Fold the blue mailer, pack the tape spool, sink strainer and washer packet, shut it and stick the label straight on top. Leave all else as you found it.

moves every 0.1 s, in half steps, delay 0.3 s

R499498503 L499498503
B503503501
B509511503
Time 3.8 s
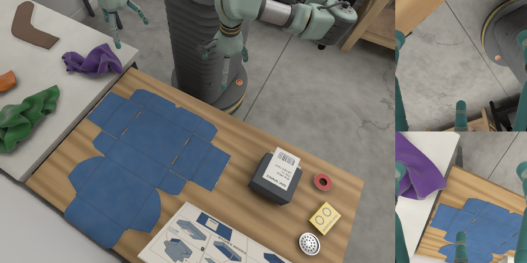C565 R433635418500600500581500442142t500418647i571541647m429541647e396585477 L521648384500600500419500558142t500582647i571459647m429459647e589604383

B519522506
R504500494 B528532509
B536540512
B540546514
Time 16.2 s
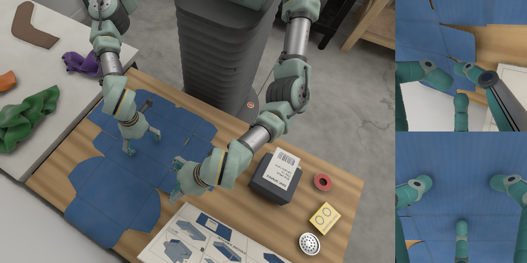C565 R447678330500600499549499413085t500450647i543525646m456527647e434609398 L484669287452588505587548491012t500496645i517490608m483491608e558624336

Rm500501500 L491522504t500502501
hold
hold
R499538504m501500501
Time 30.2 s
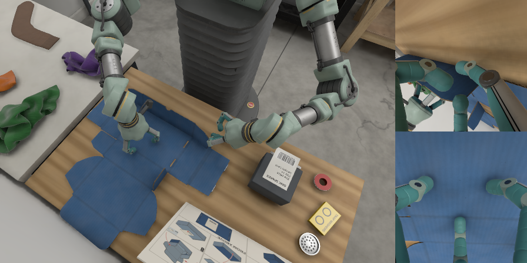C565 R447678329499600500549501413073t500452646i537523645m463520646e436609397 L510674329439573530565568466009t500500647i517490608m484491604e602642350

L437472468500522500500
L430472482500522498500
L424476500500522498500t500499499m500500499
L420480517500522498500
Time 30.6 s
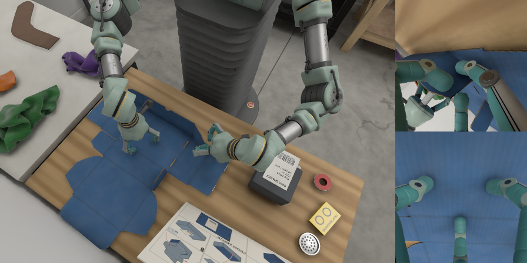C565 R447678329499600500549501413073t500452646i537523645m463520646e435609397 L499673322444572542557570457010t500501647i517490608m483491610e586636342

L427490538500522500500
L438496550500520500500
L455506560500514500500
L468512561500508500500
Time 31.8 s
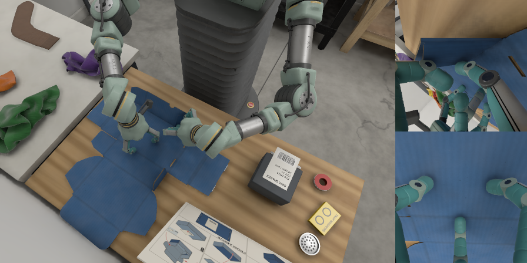C565 R447678329499600500549501413073t500452646i537523645m463520646e435609397 L481674339454572552548569446010t500499646i517490608m483491609e569637342

L522468414492474492500
L548476416492468492500e540480488
L573490435491464490500e572498501
L588502456491462488500e591510511
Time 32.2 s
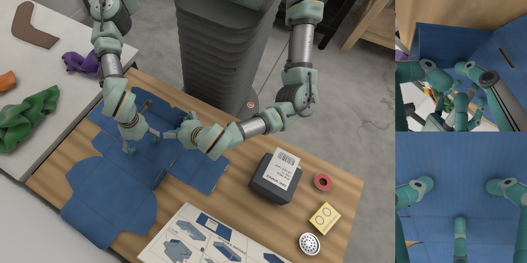C565 R447678329499600500549501413073t500452646i537523645m463520646e435609397 L482671331452574547553567448010t500499646i517490608m483491609e570634339

L583510478490460484500
L572510493492458483500
L561508504492458483500
L557510505494458485500
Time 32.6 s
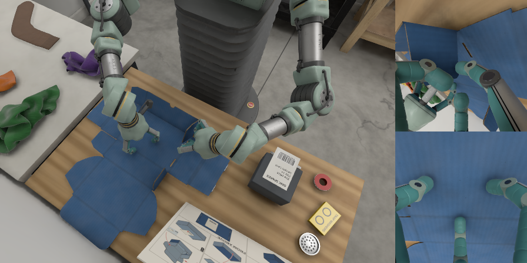C565 R447678329499600500549501413073t500452646i537523645m463520646e435608397 L496670322449580532568560458010t500500646i517490608m483491609e584634341

L557516505494458483500
L554524503496458483500
L548530503496464484500
L537534501497470486500
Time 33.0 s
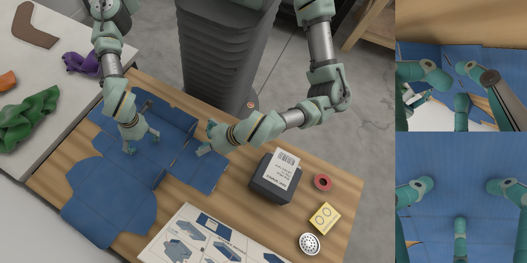C565 R447678329499600500549501413073t500452646i537523645m463520646e435608397 L506672322451586515582552475010t500500646i517490608m483491609e596636345

L521534501
L508530498
L498520499
L493512498
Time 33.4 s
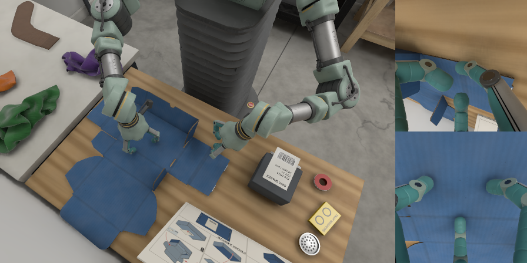C565 R447678329499600500549501413073t500452646i537523645m463520646e436608397 L514678322456590505589544490010t500500646i517490608m483491609e602638348

L485504497
L475502498t500503502
L467500500t500504503
L464500505t500504503
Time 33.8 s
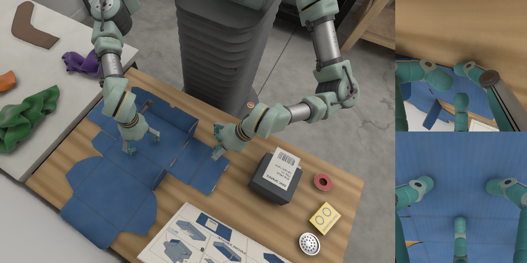C565 R447678329499600500549501413073t500452646i537523645m463520646e436608397 L514680322456590504589544491011t500497645i517490608m483491609e602639348

L469500508500500500500t500504503
L471504507
L475508508
Lt500499500
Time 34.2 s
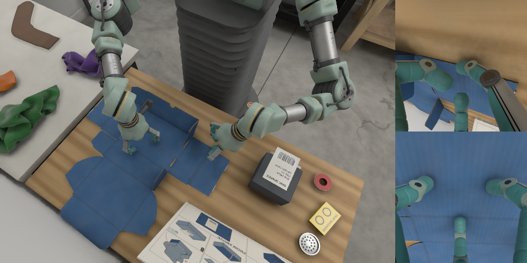C565 R447678329499600500549501413073t500452646i537523645m463520646e436609397 L511679322457590504590544491011t500502648i517490608m483491609e598639347

hold
Lt500497499
Lt500496499
Lt500495498
L481506505
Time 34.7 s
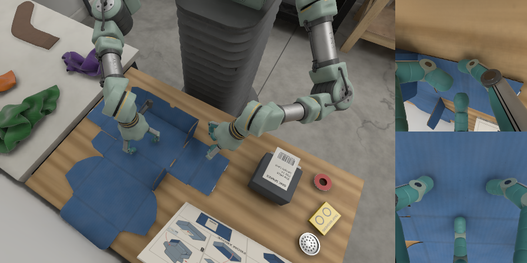C565 R447678329499600500549501413073t500452646i537523645m463520646e436609397 L510678322457590504590543492012t500504648i517490608m483491609e597639347

L480498503t500494497
L479490505t500493497
L479480505
L479470505
L479462507
L478456510
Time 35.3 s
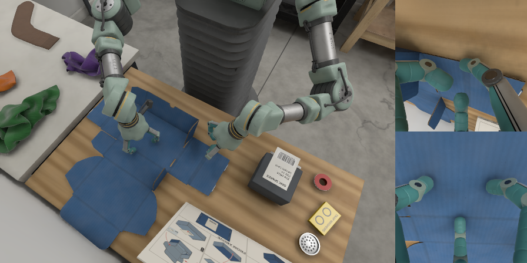C565 R447678329499600500549501413073t500452646i537523645m463520646e435609397 L509677322457590504590543492015t500508650i517490608m483491609e596638346

L474454512t500486494
L471460515t500484492
L475468514t500483491
L499478513501502504500t500481490
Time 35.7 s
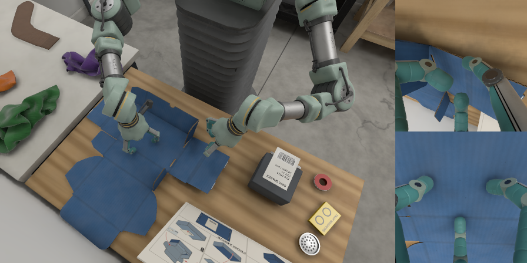C565 R447678329499600500549501413073t500452646i537523645m463520646e435609397 L507670323458590504590543492016t500510652i517490608m483491609e595635344

L527490508501502506500t500481489
L555514491502500508500t500485490
L572536474502500508500t500496497
L570552458502500508500t500508505
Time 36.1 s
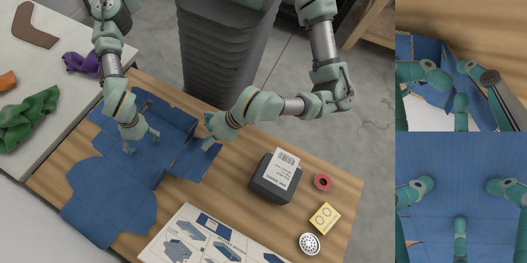C565 R447678329499600500549501413073t500452646i537523645m463520646e436608397 L507666325456590504590544491013t500495644i517490608m483491609e596634343

L558550451t500511507
L536534462501500504500t500509506
hold
Lt500502501
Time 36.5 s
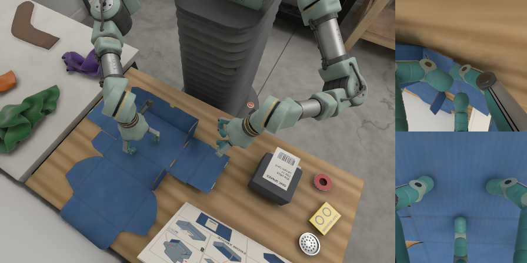C565 R447678329499600500549501413073t500452646i537523645m463520646e435609397 L519673320452588505587548492013t500495644i517490608m483491609e607635349

hold
L498500500
hold
L500504498
L499508494
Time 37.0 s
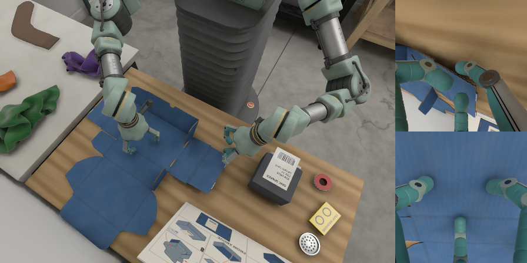C565 R447678329499600500549501413073t500452646i537523645m463520646e435608397 L521675317452587505587549492009t500500647i517490608m483491609e609636350

L491508480
L484500467
L478478462
L476454471
L469428491500500502500
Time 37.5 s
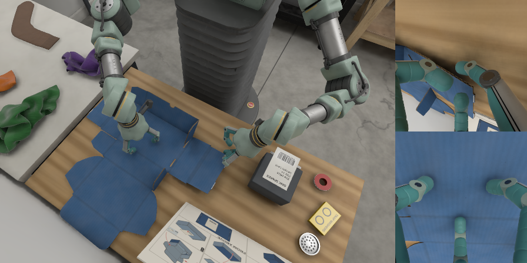C565 R447678329499600500549501413073t500452646i537523645m463520646e435608397 L521676315452587505587549492009t500500647i517490608m483491609e607636349

L464412511501500504500
L449406529499500506500
L440408539500500510500
L427420548501500512500
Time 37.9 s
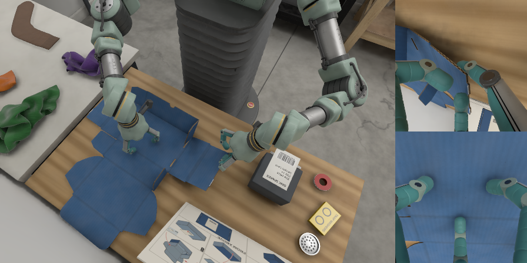C565 R447678329499600500549501413073t500452646i537523645m463520646e435608397 L516666312451587505587549492010t500500647i517490608m483491609e603632344

L420432552504500516500
L415450556503500514500t500498499
L415466556501500514500
L415482556500500510500
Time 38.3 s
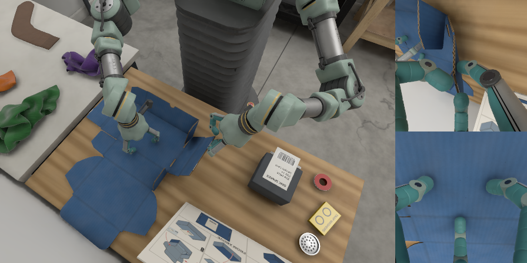C565 R447678329499600500549501413073t500452646i537523645m463520646e435608397 L505652319445584505583555492010t500501647i517490608m483491609e596630341

L420492552500500508500t500498499
L443498536t500498499
L477500514
L530500480t500498499
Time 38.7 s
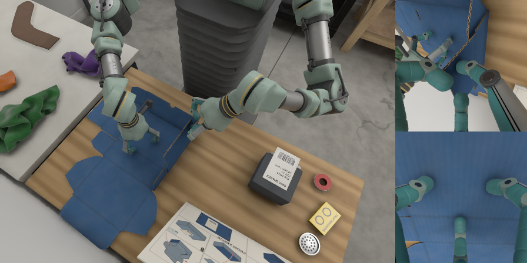C565 R447678329499600500549501413073t500452646i537523645m463520646e435608397 L491647328440580506579560493010t500501647i517490608m483491609e586633340

L575502453501502498500
L603512434501500494500t500499499
L607524433500500490500
L594536446500500490500
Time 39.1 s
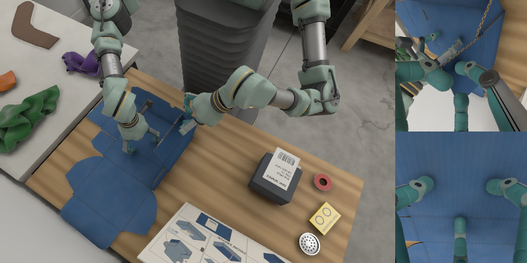C565 R447678329499600500549501413073t500452646i537523645m463520646e436608397 L492647328439579506579561492010t500499646i517490608m483491609e588633341

L577540461500500492500t500501501
L565544470500500492500
L559538473498500492500e541502517
L553510479499500488500t500501500
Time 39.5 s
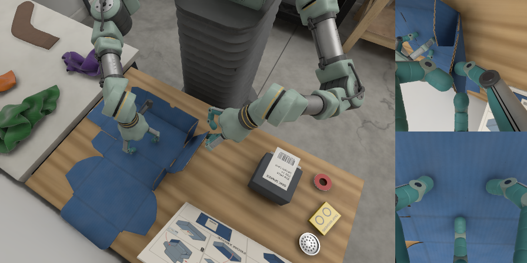C565 R447678329499600500549501413073t500452646i537523645m463520646e435608397 L510652318443582506582557492010t500499646i517490608m483491609e601630343

L542476486499500486500
L522446490498500482500
L505436495497500480500
L497448497498500484500
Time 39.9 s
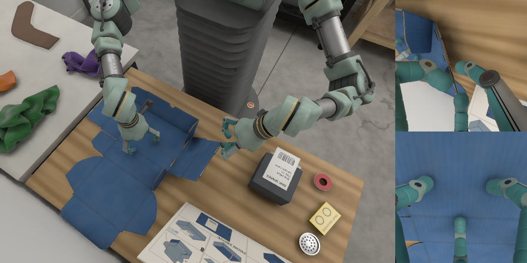C565 R447678329499600500549501413073t500452646i537523645m463520646e435609397 L520656314448585505585552492009t500500646i517490608m483491609e607628344

L496472499
hold
hold
hold
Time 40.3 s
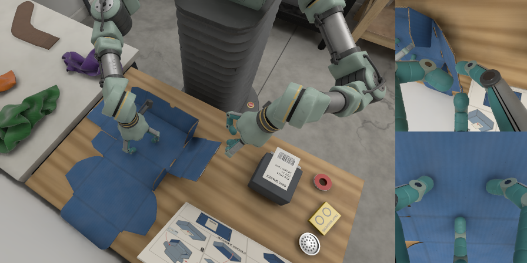C565 R447678329499600500549501413073t500452646i537523645m463520646e435608397 L521647314456590504589544491010t500500646i517490608m483491609e604620340

Lt500504502i501500504m499499504
Lt500524507i508495521m492495520
Lt500550508i529483537m471483537
Lt500569500i543475534m457475534
Lt500560493i546473518m454473518
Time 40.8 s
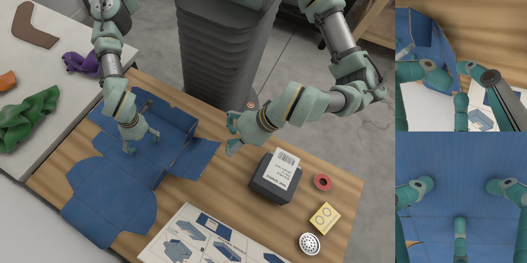C565 R447678329499600500549501413073t500452646i537523645m463520646e435608397 L521647314456590504589544491015t500506649i518490614m482490614e604620340

hold
Lt500515495i515491498m485491498
Li505497499
hold
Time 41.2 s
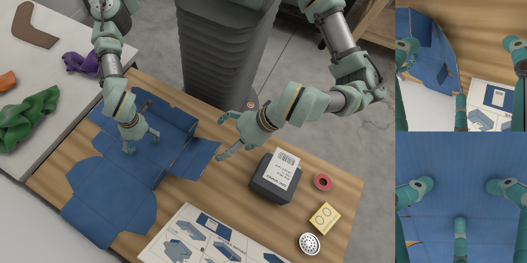C565 R447678329499600500549501413073t500452646i537523645m463520646e435608397 L521647314456590504589544491137t500578648i566462648m434462648e604620340

R500522510t500506500i500498502m501501501 L481498505499500494500t500491500i492505500m508505500
R498484511t500501500i504500502m497504501 L448496513499498486500t500487500i490506500m511506500
R491450513497500497500t500496500i509503502m492506501 L416492520499498478500t500488500i490506500m510506500
R477422514493500496500t500491500i511503501m491506500 L402488528498498474500t500492499i491505499m509506499
R455416519484498492500 L403484532495496472500t500494500i490506500m510506500
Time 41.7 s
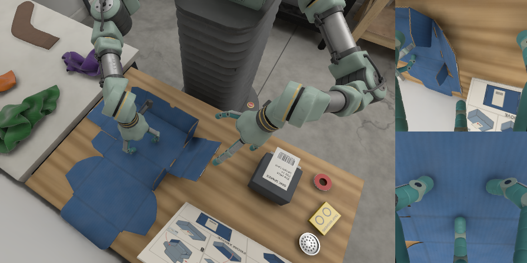C565 R447678329499600500549501413072t500454646i536524645m462520646e434608398 L520647314458591504590542491138t500577647i566461647m434462647e601620338

R436438526474498486500 L403486534495496472500t500495500i490506500m510506500
R418460528467496481500 L403488532497496472500t500494500i490506500m511506500
R408474528464496478500 L400490530497498472500t500493500i491506500m509505500e363442488
R404480527462496478500 L400490528497498472500t500492500i496502500m504502500e368436497
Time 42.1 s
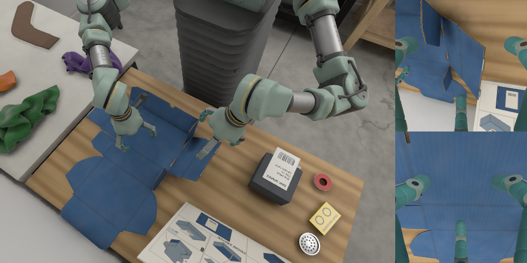C565 R442668331503600495549495413090t500447646i546526646m454526646e422603405 L504646317472596503596528493110t500565647i554469647m446469647e581613332

R404482527462496478500 L402492528495498472500t500492500i496502500m503502500e364428506
R404486527464496480500 L408500526496496476500t500492500
R402494528469496483500 L414512527497496480500t500496500i489507499m512507499
R400508528479498489500 L424532525499498488500t500501500i499501500m501500500
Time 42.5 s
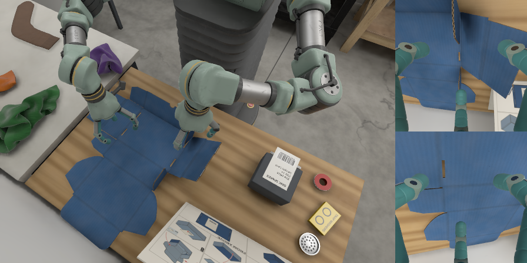C565 R427663334516596475549470418092t500446646i546527646m453527646e407608422 L487645322489599502599511494091t500557647i546474647m455474647e559603330

R397524527488498495500 L431550523t500496500i495503500m505503500e419514532
R414528521 L443568520t500498500i504497500m495497500e439528529
R449518512 L455576517i503498500
R483506504 L470584513m496498500
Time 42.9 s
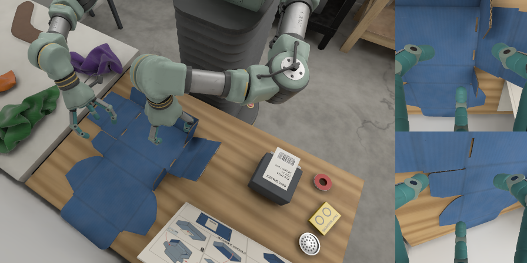C565 R410663338525588460547453425092t500446646i546527646m453527646e401612433 L472648326500600500600500496080t500553647i540477646m461477646e540600334

L482590511
L493576506
L499546502
L502516501
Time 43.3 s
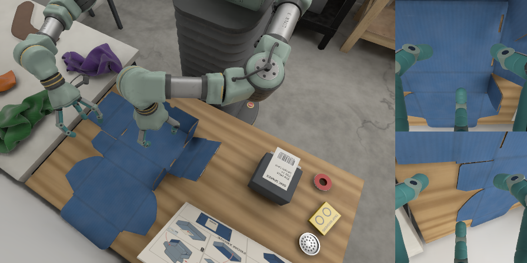C565 R401666340526588459547452426092t500446646i546527646m453527646e401613433 L464661328501600501600500495083t500550647i543475647m457475646e534607338

hold
hold
hold
hold
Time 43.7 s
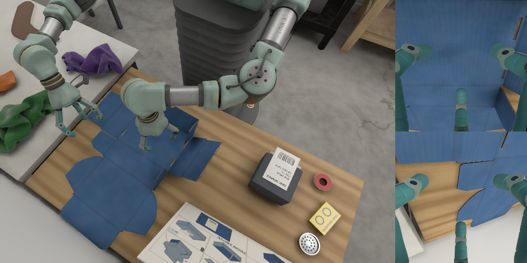C565 R401666340526588459547452426092t500446646i546527646m453527646e401613433 L463670329500600500600500495083t500550647i543475647m457475646e533611340

hold
R505496503 L506496501
R507494502 L509494502
hold
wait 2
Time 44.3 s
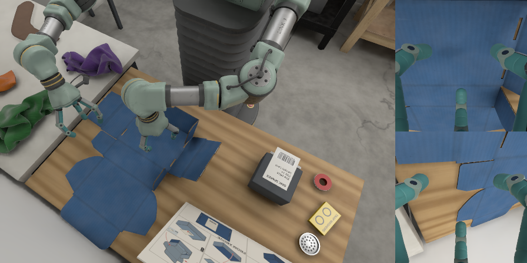C565 R401666340526588459547452426092t500446646i546527646m453527646e401613433 L464669329500600500600500495083t500550647i543475647m457475646e534611339

hold
Rt500505502i498499502m502499502
Rt500529506i491496506m509495506
Rt500553502i478491509m520488509
Rt500569490i472488507m526485507
Rt500560480i473488504m525485504
